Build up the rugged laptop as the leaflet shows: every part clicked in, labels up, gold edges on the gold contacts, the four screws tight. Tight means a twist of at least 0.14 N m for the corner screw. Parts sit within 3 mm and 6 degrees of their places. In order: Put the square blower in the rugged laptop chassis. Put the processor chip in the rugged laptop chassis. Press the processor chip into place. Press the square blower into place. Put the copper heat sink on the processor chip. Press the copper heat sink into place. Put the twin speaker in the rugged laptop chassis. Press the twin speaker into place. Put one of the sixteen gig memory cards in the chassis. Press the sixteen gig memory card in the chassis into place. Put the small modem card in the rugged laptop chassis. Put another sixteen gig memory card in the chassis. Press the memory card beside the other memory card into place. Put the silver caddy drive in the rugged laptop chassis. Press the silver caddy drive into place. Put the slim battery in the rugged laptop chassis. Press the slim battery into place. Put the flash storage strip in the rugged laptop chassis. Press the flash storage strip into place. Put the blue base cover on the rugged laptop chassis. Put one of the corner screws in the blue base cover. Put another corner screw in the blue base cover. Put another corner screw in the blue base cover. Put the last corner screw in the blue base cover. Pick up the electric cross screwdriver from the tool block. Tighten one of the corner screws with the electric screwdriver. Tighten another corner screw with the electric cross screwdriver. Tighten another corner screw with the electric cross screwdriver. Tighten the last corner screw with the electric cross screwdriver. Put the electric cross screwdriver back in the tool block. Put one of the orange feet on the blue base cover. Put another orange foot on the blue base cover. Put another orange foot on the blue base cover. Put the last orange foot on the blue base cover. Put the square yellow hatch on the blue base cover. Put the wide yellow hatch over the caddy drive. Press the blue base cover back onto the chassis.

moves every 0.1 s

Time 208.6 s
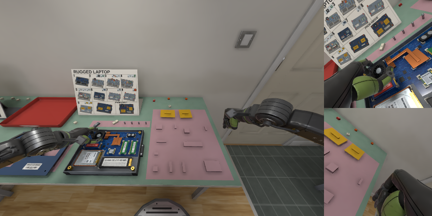C542 R574602332500600500499500600000t521544580i517546624m506543575r490541566l477539559e631555255 L410621319500600499502499400035t571426593i522369608m503382624r485411621l468438602e365553236 E500542

Lt490460474i506485489r496426487l485430497
Lt489481486i503493493m501488491l495464487
Lt497500501i498506506m500508506r500491492l499487490
Lt497514511i492536524m499546521r501518511l501503502
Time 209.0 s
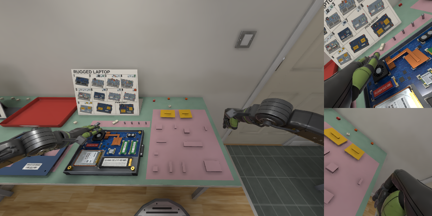C542 R574602332500600500499500600000t521544580i517546624m506543575r490541566l477539559e631555255 L410621319500600499502499400023t561399575i524364605m504358612r483360602l459382591e365553236 E500542

Lt488529515i491570527m500588501r504571513l506535513
Lt476540509i495575515m502590464r507595480l514571498
Lt467541497i499555501m503555454r506572453l516568468
Lt476530493r504528454l506539457
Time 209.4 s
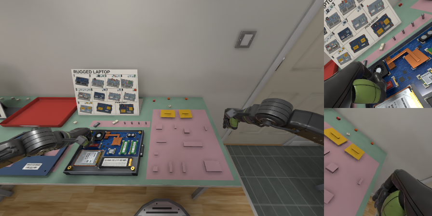C542 R574602332500600500499500600000t521544580i517546624m506543575r490541566l477539559e631555255 L410621319500600499502499400000t531444585i516445626m506456583r490459580l473459578e365553236 E500542

Lt486517496m500503491l505509472
Lt494504496m500501494r500500493l503500491
L500500500t498502498i501504499m500500495r500500497l501500497
L501505500t498502498i500502500
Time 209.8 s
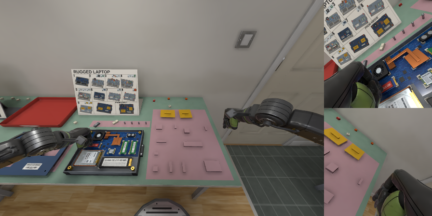C542 R574602332500600500499500600000t521544580i517546624m506543575r490541566l477539559e631555255 L410622319500600499502499400000t522454581i517451625m506457575r490460566l477461560e365553236 E500542

L501510500
L500512500
L500514499499500500500
L500517497i500498501
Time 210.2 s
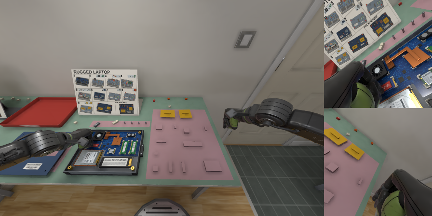C542 R574602332499600500499500600000t521544580i517546624m506543575r490541566l477539559e631555255 L410624321500600501502501400000t521456580i518456623m506457575r490460566l477461560e365554237 E500542

L500517496i500498501
L500518496
Li499495502
L500518495i499495502
L500518494i498491503
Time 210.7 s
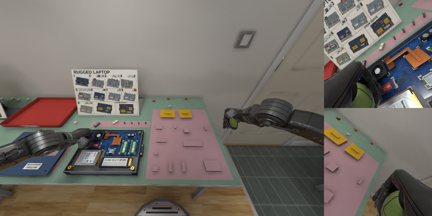C542 R574603332499600500499500600000t521544580i517546624m506543575r490541566l477539559e630555255 L409624321500600501502501400000t521456580i518458622m506457575r490460566l477461560e365555238 E500542

Li499492503
hold
L499501501499500500500i498491503
L499499499497500500500i498490503
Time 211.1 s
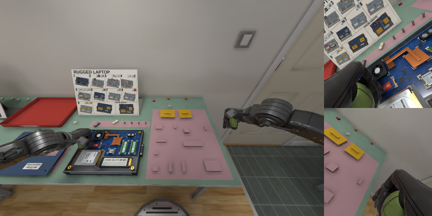C542 R574603332499600500499500600000t521544580i517546624m506543575r490541566l477539559e631555255 L410624321500600500502500400000t521456580i517452625m506457575r490460566l477461560e365554237 E500542

L500497497i498490503
L500485495i499495501
L500474498i500498501
L501479500i500503499
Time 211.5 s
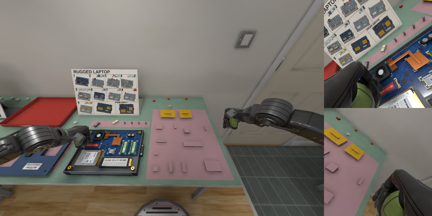C542 R574602332500600500499500600000t521544580i517546624m506543575r490541566l477539559e631555255 L410617320500600499502499400000t521456580i517449626m506457575r490460566l477461560e365552235 E500542

hold
L500498500i500503499
hold
Li500501500 B500501501
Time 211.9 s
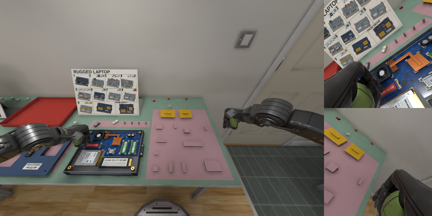C542 R574602332500600500499500600000t521544580i517546624m506543575r490541566l477539559e631555255 L410616319500600499502499400000t521456580i517452625m506457575r490460566l477461560e365552235 E500542

B496508510
B489521526
B482535544
B477544555
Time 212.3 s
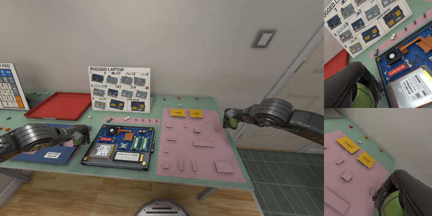C542 R572603332499600500499500600000t521544580i517546624m506543575r490541566l477539559e632554252 L409616319499600499502499400000t521456580i517453624m506457575r490460566l477461560e366551238 E500542

B475547559
B477544555
B482535545
B488522528
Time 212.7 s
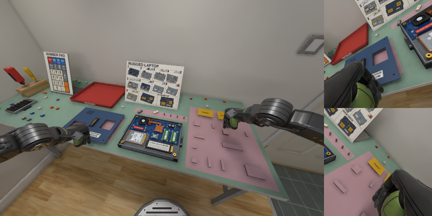C542 R575602332500600500499500600000t521544580i517546624m506543575r490541566l477539559e635555255 L411617320501600499502499400000t521456580i517453624m506457575r490460566l477461560e369552238 E500542

hold
hold
hold
hold
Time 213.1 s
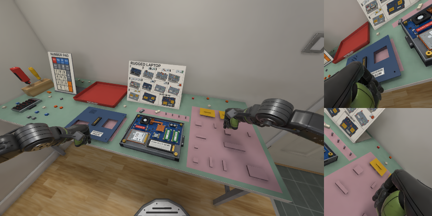C542 R574603332499600500499500600000t521544580i517546624m506543575r490541566l477539559e630555254 L410616319500600499502499400000t521456580i517453624m506457575r490460566l477461560e364552235 E500542

L496501499500499500500
hold
hold
hold
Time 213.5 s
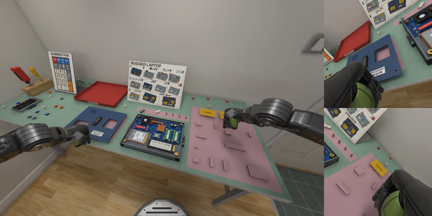C542 R574602332500600500499500600000t521544580i517546624m506543575r490541566l477539559e631555255 L410616319500600499503499400000t521456580i517453624m506457575r490460566l477461560e366552235 E500542

hold
Lt500500501i500498501
Lt500500510i499487503m500500506
Lt498512533i500468504m499494525
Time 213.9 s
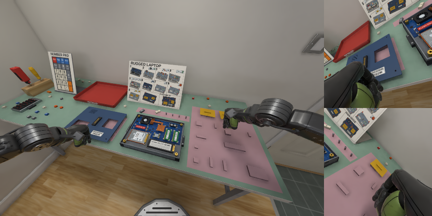C542 R574602332500600500499500600000t521544580i517546624m506543575r490541566l477539559e631555255 L410616319500600499503499400000t521456587i517445626m506457579r490460566l477461560e365552235 E500542

Lt496538542i501453501m499470544l501500500
Lt495550531i506458498m500448541
Lt497543511i506472496m501449523l501500500
Lt499523499i505488497m502465506
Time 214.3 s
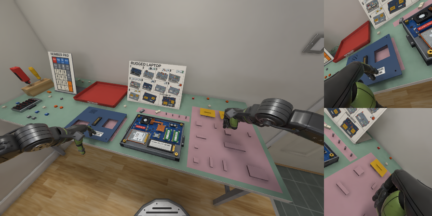C542 R574602332500600500499500600000t521544580i517546624m506543575r490541566l477539559e631555255 L410616319500600499503499400091t516506625i522396625m506404626r490460566l478461560e365552235 E500542

Lt500509498m501484500
hold
L499499503t500494501i500506501m500506500
L493500520500504500500t500495501m500501500
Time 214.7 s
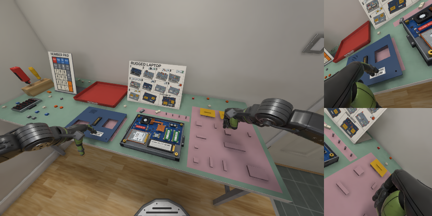C542 R574602332500600500499500600000t521544580i517546624m506543575r490541566l477539559e631555255 L409616321500600499502499400094t516508624i523399625m506398625r490460566l478461560e365552236 E500542

L487500539500508500500t499492502i500504501m500505500r500500498l501499499
L485500549500510500500t499495500i500504500m500505500r499500500l501500500
L484500550501509500500i500504500m500505500r500500501
L484500549501509500500m500505500r500500501
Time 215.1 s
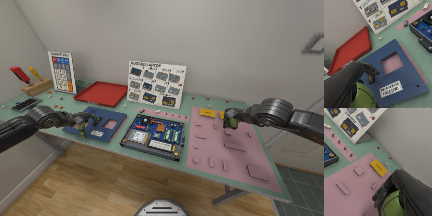C542 R574603332500600500499500600000t521544580i517546624m506543575r490541566l477539559e631555254 L403617341500600499489499401083t515502625i523404626m506403625r490460566l479461560e367563247 E500542

L485499549501510500500t500501500i500499500m500501500
L485499549501510500500t500495501i500502500m500504500r500500499l500500499
L486499545501509500500t500498500m500502500r500501500l500499500
L491499527t500497500i500501500r500500499
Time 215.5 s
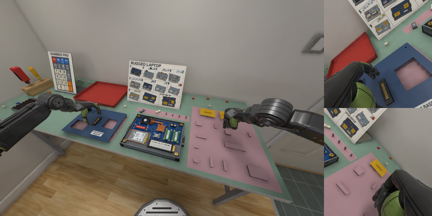C542 R574603332500600500499500600000t521544580i517546624m506543575r490541566l477539559e631555254 L397617361501600499475500403078t515499625i523406626m506406625r490460566l479461559e374572263 E500542

L497499508t500495500i500502500m500503500r500500497l500500498
L499499499501500501500t501500500i501500500m500501500r500499500l500501500
Lt500502500m500499500r500500501
Lr500500502l500500501
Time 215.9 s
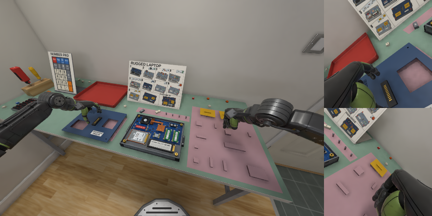C542 R574602332500600500499500600000t521544580i517546624m506543575r490541566l477539559e631555255 L396617362500600500475500403077t515499625i524406626m506407625r490460565l479461559e375573265 E500542

hold
hold
L501510499
L502520499
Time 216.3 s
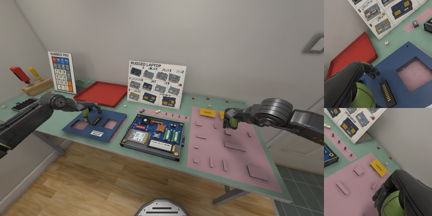C542 R574603332500600500499500600000t521544580i517546624m506543575r490541566l477539559e631555255 L396620362500600500475500403078t515500625i524406626m506406625r490460566l478461559e375573265 E500542

L502522500
L501516500
L501508499
hold
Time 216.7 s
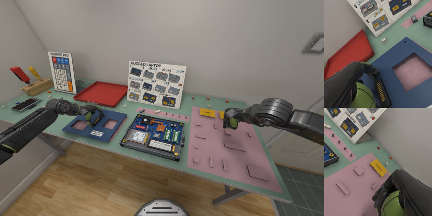C542 R574603332500600500499500600000t521544580i517546624m506543575r490541566l477539559e631555255 L397625363500600501475501403078t515500625i524406626m506407625r490460566l478461559e375576265 E500542

L500502498
hold
Lt500498500i500504500m500505501
hold
L500501498t500498499m500505500
L500501498t500498500i500504500m500505500
Lt500497500
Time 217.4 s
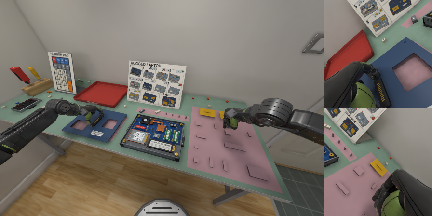C542 R574603332500600500499500600000t521544580i517546624m506543575r490541566l477539559e631555255 L397625363500600501475501403072t515497625i524412626m506409625r490460566l478461559e375576265 E500542

Lt500495500i500504500m500505500
Lt500501500i500504500
Li500504500m500505501
Li500504500m500505501
Li500504500m500505500
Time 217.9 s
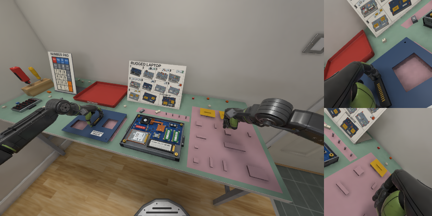C542 R574603332500600500499500600000t521544580i517546624m506543575r490541566l477539559e631555255 L397625363500600501475501403068t515498625i524416626m506413625r490460566l478461559e375576265 E500542

Lt500501500i500499500m500505500
Lt500494501i499503500m500503500
Lt501477499i499511499m500510498r500500498l501500498
Lt502461494i498519497m500518496r500500497
L500500498t503457492i498522497m500519496r500500497l501499497
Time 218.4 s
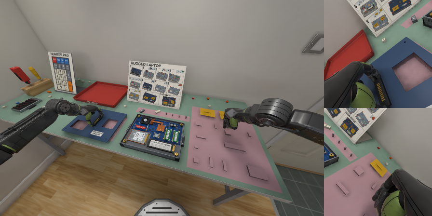C542 R574603332500600500499500600000t521544580i517546624m506543575r490541566l477539559e631555255 L397625363500600501475501403062t515493625i524417625m506416625r490460564l479461558e375576265 E500542

Lt503457490i498524496m500521495r500500497
Li498525496r500500497l501500498
Lr500500497l500500498
Lm499521495r500500497l500500498
L500498499500500500500
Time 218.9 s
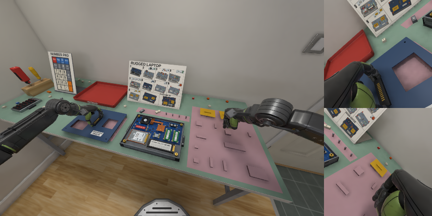C542 R574603332500600500499500600000t521544580i517546624m506543575r490541566l477539559e631555255 L397625363501600501475501403061t515493625i524417625m506416625r490460560l479460554e375576265 E500542

L500495500r500499497l500499498
L501490500499500501500
L505478500
L512470497r499499499l500499498
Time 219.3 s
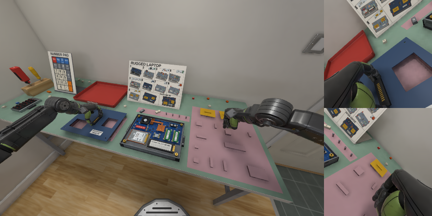C542 R574603332500600500499500600000t521544580i517546624m506543575r490541566l477539559e631555254 L398622362500600500475500403061t515494625i523417625m506417625r490459557l479459552e375575265 E500542

L528475493
L544488488
L552496487r500498499
L553498486
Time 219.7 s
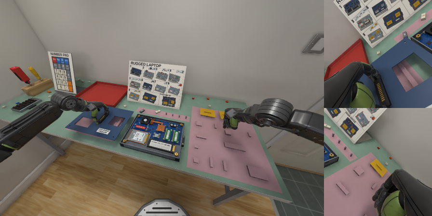C542 R574602332500600500499500600000t521544580i517546624m506543575r490541566l477539559e631555254 L414615359500600500475500403061t515494625i523417625m506417625r490458556l478458551e376575267 E500542

L553498486
L553498486
L553499486
L553499486e517509521
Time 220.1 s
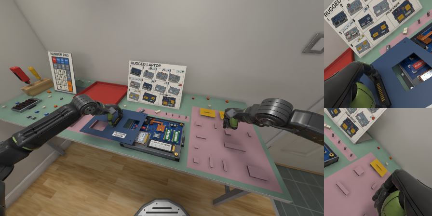C542 R574603332500600500499500600000t521544580i517546624m506543575r490541566l477539559e631555254 L437616353500600500475500403061t515493625i523417625m506417625r490457556l478458551e381579273 E500542

L553498487
L552498487
L553499486
L552499486
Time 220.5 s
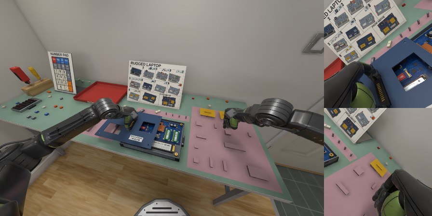C542 R574603332500600500499500600000t521544580i517546624m506543575r490541566l477539559e631555254 L460616348500600500475500403061t515494625i523417625m506417625r490457556l478458551e390584283 E500542

L552499485
L552498486
L553498486e541506525
L549498487500500501500
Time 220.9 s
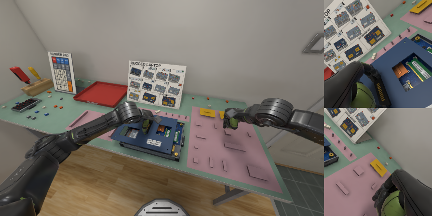C542 R574603332500600500499500600000t521544580i517546624m506543575r490541566l477539559e631555254 L483616342500600499475499403061t515494625i523417625m506417625r490457556l478458551e406589294 E500542

L530499491
hold
hold
hold
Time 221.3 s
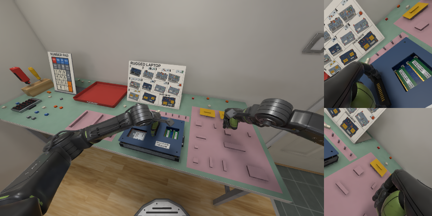C542 R573603332499600500499500600000t521544580i517546624m506543575r490541566l477539559e630555254 L490616340499600499475499403061t515494625i523417625m506417625r490457556l478458551e413589297 E500542

hold
hold
L500501500
L500505501
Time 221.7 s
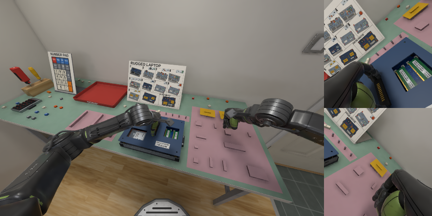C542 R574603332499600500499500600000t521544580i517546624m506543575r490541566l477539559e631555254 L490616340499600499475499403061t515494625i523417625m506417625r490457556l478458551e413590297 E500542

L499507501
L499506501500501500500
hold
L499500499500500500500
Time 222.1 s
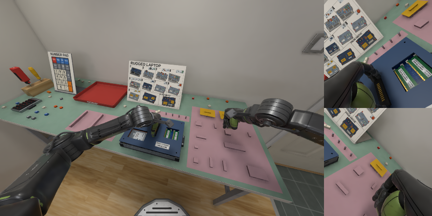C542 R574603332499600500499500600000t521544580i517546624m506543575r490541566l477539559e631555254 L491619341499600499474499403061t515494625i523417625m506417625r490457556l478458551e413591296 E500542

hold
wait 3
L499498499
L498498498
hold
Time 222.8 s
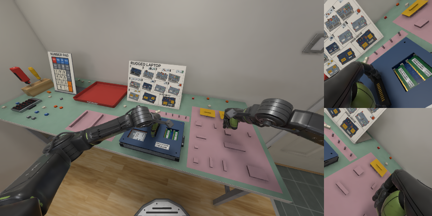C542 R574603332499600500499500600000t521544580i517546624m506543575r490541566l477539559e631555254 L490619340499600499474499403061t515494625i523417625m506417625r490457556l478458551e413591296 E500542

L499498499
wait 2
L500501499
L500505499
L500508499
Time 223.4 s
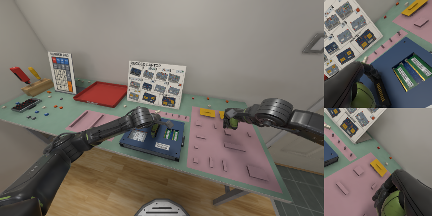C542 R574603332499600500499500600000t521544580i517546624m506543575r490541566l477539559e631555254 L491620341499600499474499403061t515494625i523418625m506417625r490457556l478458551e413591296 E500542

L499510499
L499513499
L498515498
L498517498498500501500
